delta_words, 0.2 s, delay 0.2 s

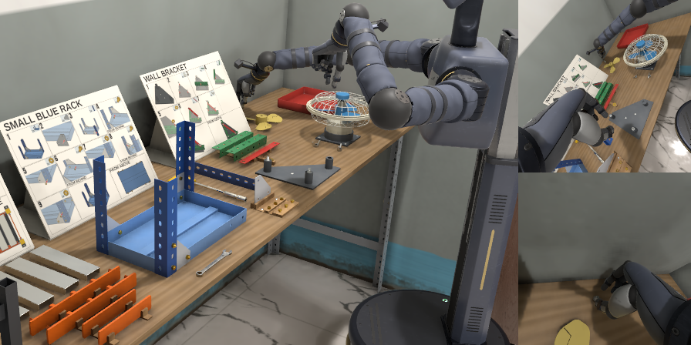R -27 796 2512, -17 98 -4, -42 -3 91, 9, tips 15 30 124, 15 63 125, 6 44 74, -10 40 66, -21 39 60. L 226 515 1868, 0 100 0, 42 0 -91, 8, tips 15 -30 124, 15 -64 126, 6 -44 74, -10 -40 66, -22 -39 60. Base. Camera 1638, 2 39 92, 100 -5 0

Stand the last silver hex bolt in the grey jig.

R down 21 near 2 close 1t500501499i500500500m500500500r500500499l500500500 L right 0 open 1t500500500i500500500m500500500r500500500l500500500 B500500500
